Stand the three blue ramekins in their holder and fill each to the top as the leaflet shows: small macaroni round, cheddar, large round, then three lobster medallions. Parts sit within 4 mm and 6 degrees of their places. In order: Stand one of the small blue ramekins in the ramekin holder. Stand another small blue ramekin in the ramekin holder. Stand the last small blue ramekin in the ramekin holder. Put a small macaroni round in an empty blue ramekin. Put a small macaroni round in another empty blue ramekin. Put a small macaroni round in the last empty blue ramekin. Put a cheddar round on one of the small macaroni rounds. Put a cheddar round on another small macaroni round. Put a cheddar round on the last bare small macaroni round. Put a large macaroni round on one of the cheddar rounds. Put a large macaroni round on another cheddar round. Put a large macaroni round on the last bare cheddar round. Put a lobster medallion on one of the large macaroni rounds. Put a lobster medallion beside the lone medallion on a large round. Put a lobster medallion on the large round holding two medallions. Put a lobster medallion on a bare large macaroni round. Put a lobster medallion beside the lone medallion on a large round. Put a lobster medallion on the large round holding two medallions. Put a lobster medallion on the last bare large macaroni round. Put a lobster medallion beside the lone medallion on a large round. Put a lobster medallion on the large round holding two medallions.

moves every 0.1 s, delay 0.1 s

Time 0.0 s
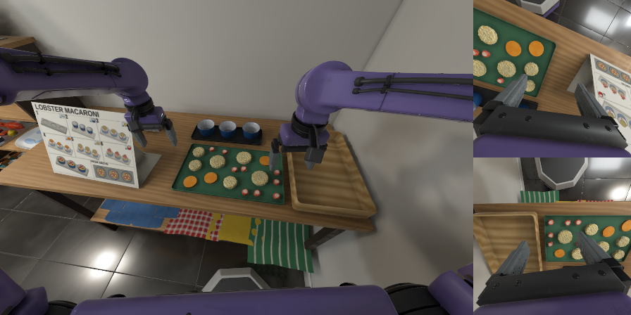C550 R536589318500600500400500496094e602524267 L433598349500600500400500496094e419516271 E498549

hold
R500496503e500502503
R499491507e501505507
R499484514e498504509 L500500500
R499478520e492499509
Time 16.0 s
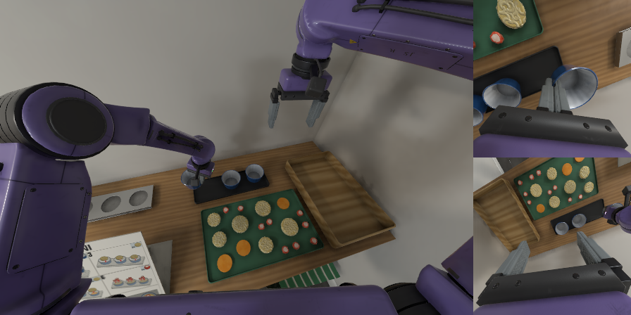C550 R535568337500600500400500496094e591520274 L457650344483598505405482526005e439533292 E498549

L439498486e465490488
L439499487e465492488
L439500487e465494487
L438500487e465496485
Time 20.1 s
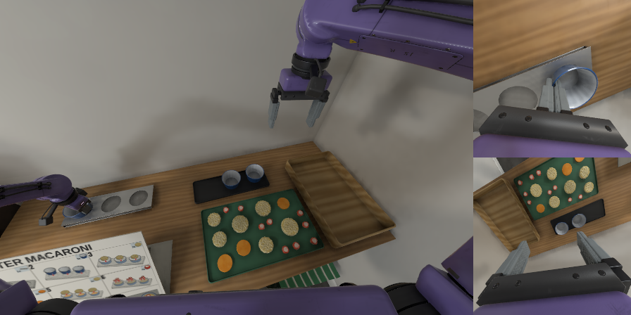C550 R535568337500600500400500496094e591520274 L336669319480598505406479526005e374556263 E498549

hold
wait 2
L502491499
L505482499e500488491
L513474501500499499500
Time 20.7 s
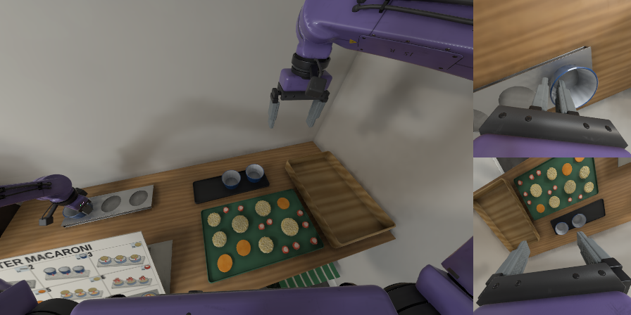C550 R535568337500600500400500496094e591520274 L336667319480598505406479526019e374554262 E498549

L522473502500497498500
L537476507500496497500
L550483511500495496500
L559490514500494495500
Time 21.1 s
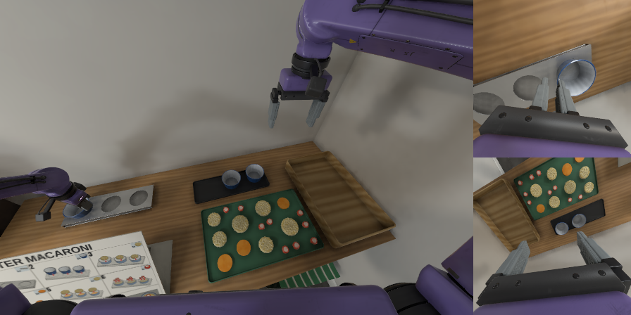C550 R535568337500600500400500496094e591520275 L344659320482598505405481523019e376547261 E498549

L562495515499494495503e519484518
L564498515499494495500e519488519
L564499515500494495500
L563500516500494494500
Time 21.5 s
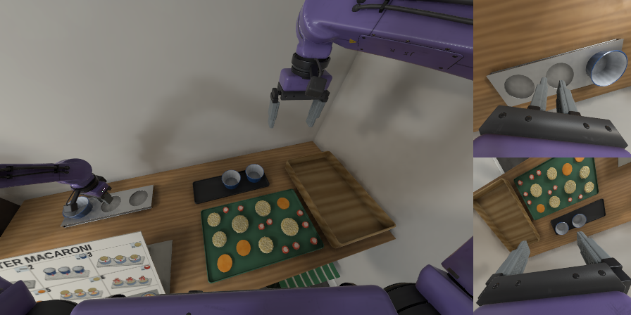C550 R535568337500600500400500496094e591520274 L369656326487599503402487515022e386539269 E498549

L563500516500494494504
L564500516500494494500
L564500516500494495500e524496521
L563500516500494495500
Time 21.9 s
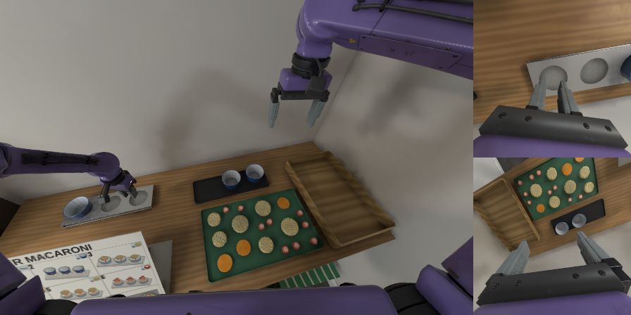C550 R535568337500600500400500496094e591520274 L389656331493600502401493508026e393537276 E498549

L562500516500494495500
L562500516501494495500
L563500516501494494500
L563499517501494494500e526503518
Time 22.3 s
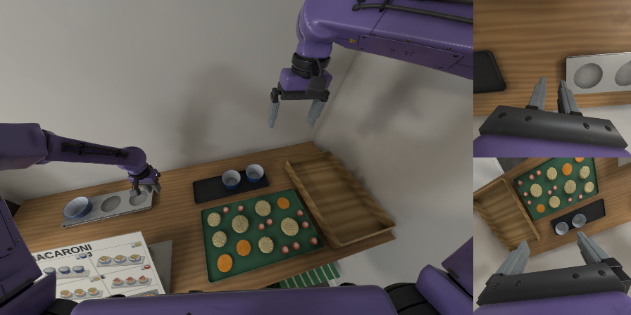C550 R535568337500600500400500496094e591520274 L413656337498600502400498500026e403536284 E498549

L563499517500494494500e525506518
L563500516500494495500e527507517
L562500517500494495500
L562500516501494495500
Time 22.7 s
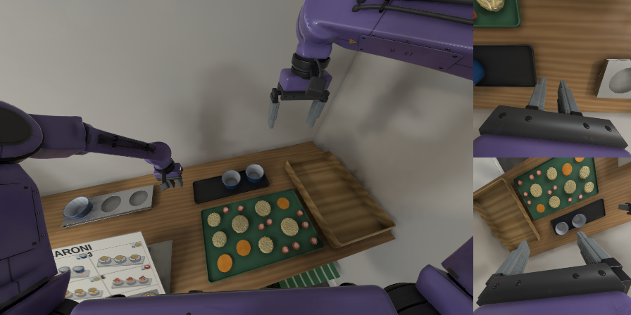C550 R535568337500600500400500496094e591521274 L439656344505600502401506491026e417539292 E498549

L562499516501494495500
L562500516501494495500
L561501516500494494500
L555502515500494494500
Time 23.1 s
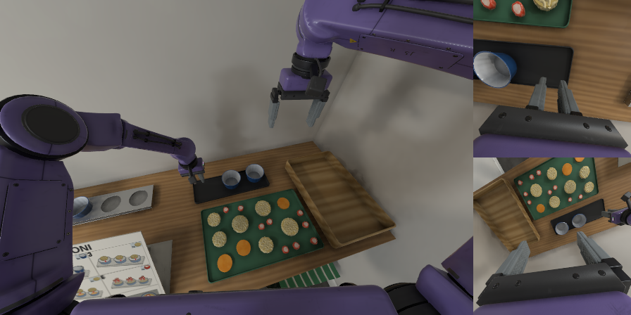C550 R535568337500600500400500496094e591520274 L459656349510599503402511484026e426541296 E498549

L547503513501494495500
L535504510501495496500
L525505506501496496500
L513503504
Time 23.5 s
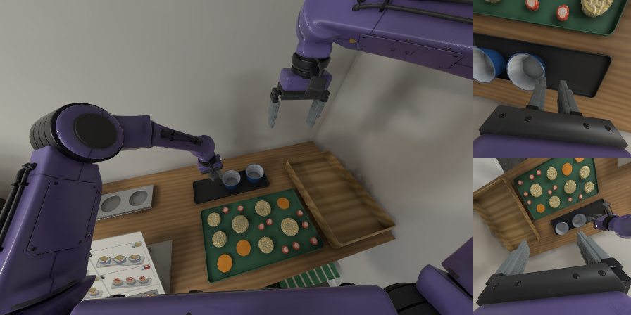C550 R535568337500600500400500496094e591520274 L479658354516599504404517476026e437547300 E498549

hold
L500500501
L499500500500500500500
hold
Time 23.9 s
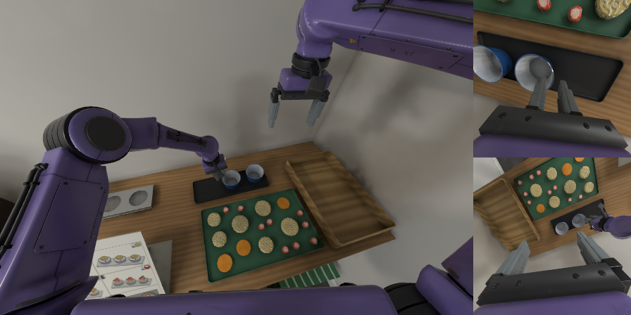C550 R535568337500600500400500496094e591520274 L481658355518598505405519475026e437547301 E498549

L500501500
L501505500
L502510501
L503514501
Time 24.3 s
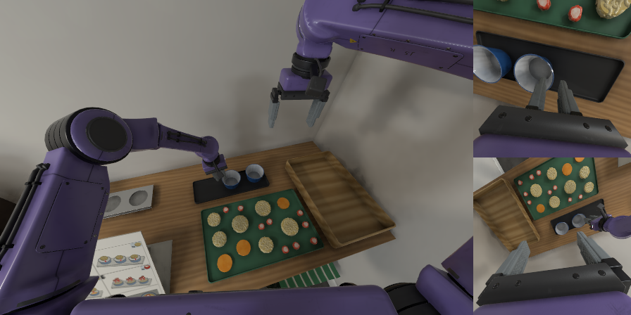C550 R535568337500600500400500496094e591520274 L481659355518598505405519475026e437548301 E498549

L503517502e502515506
L503517502
L503516501
L502512500
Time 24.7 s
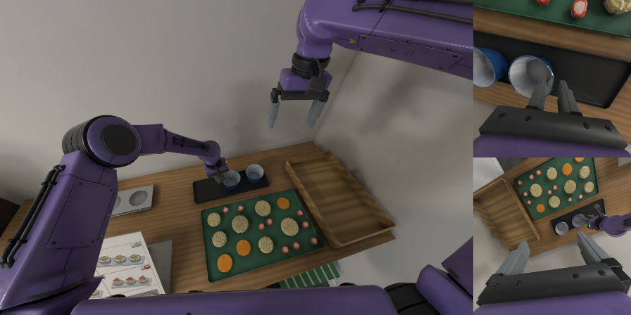C550 R535568337500600500400500496094e591520274 L482666356518598505405519475026e439554303 E498549

L502509500
L501506500
hold
L500501500
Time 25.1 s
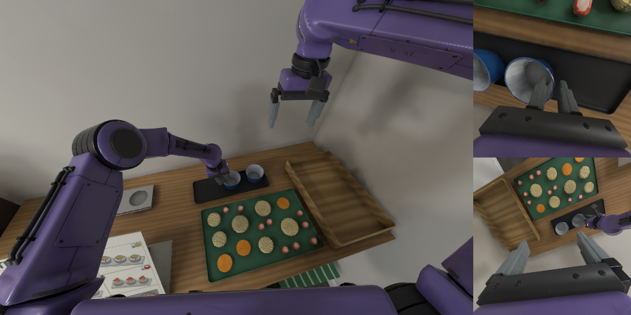C550 R535568337500600500400500496094e591520274 L483669356518598505405519475026e439556304 E498549

hold
L500500500500500500474
hold
hold
hold
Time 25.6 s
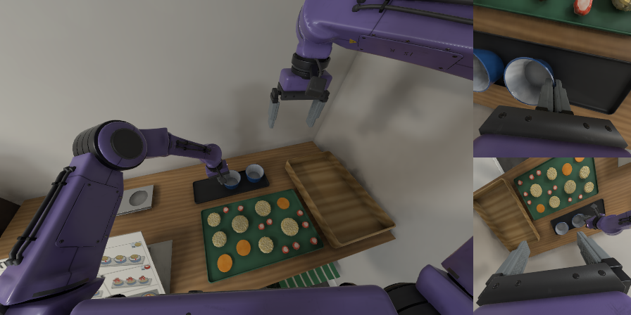C550 R535568337500600500400500496094e591520274 L483669356518598505405519475005e440556304 E498549

hold
hold
L500491499
L500480499
L500466501
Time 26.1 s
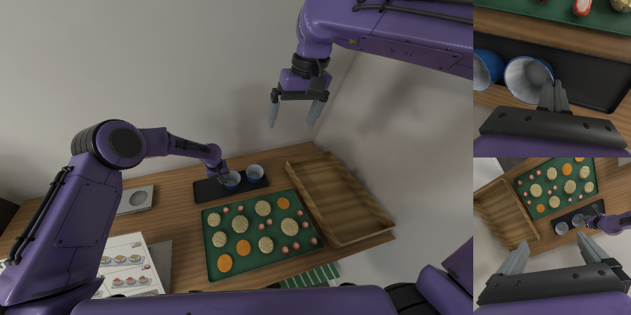C550 R535568337500600500400500496094e591520274 L483666356518598505405519475005e439554303 E498549

L498459500500499500500
L488460497500498500500
L474468493500497500500
L457479489499495499500
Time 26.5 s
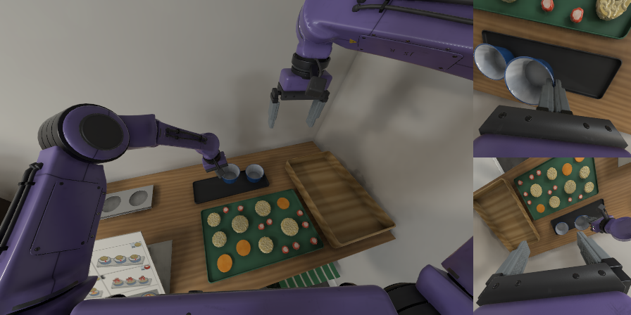C550 R535568337500600500400500496094e590520274 L480654355517598506405518473005e437546300 E498549

L445487486499494499500e460480484
L437493484500493500500e457484483
L435496483500493500500
L435498483500492500500
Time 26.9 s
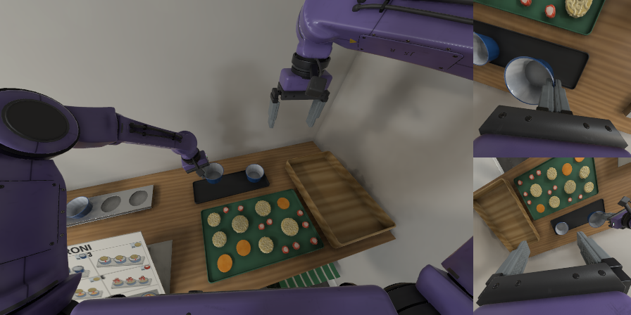C550 R535568337500600500400500496094e591520274 L460649350517598507408519466005e425537294 E498549

L435499483499492500500
L435500484499492500500
L435500483500493500500
L435501483500493500500
